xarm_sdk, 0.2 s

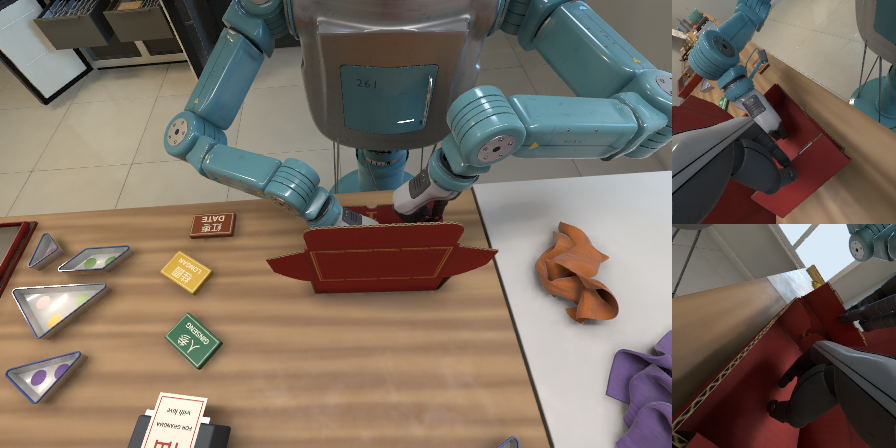R 497 -39 17, 18 0 -98, -4 100 -1, 11, tips 15 29 124, 15 66 124, 7 44 67. L 479 80 130, -4 36 -93, -10 93 37, 0, tips 15 -40 123, 17 -52 125, 6 -45 62. Base. Camera 808 -10 633, -52 -11 -84, -10 99 -7
right.set_servo_cartesian([496.9, -38.9, 17.1, -179.5, 10.3, -177.8])
right.set_gripper_position(102)
right.move_thumb(14.8, 28.5, 123.5)
right.move_index(15.2, 65.8, 124.1)
right.move_middle(6.8, 44.2, 66.6)
left.set_servo_cartesian([479.5, 79.7, 129.8, 158.6, 0.1, -173.8])
left.set_gripper_position(0)
left.move_thumb(15.0, -39.8, 123.3)
left.move_index(16.6, -51.6, 125.4)
left.move_middle(6.4, -44.8, 62.4)
base.move(0.0, 0.0, 0.0)

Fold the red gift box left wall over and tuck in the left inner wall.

right.set_servo_cartesian([496.5, -42.7, 2.0, -178.6, 9.5, -177.6])
right.set_gripper_position(83)
right.move_thumb(15.4, 30.2, 123.5)
right.move_index(15.2, 63.7, 124.1)
right.move_middle(6.8, 44.2, 67.6)
left.set_servo_cartesian([480.9, 79.2, 128.9, 158.7, 0.0, -173.8])
left.move_thumb(15.5, -39.3, 123.3)
left.move_index(16.6, -51.7, 125.4)
left.move_middle(6.4, -44.8, 62.3)
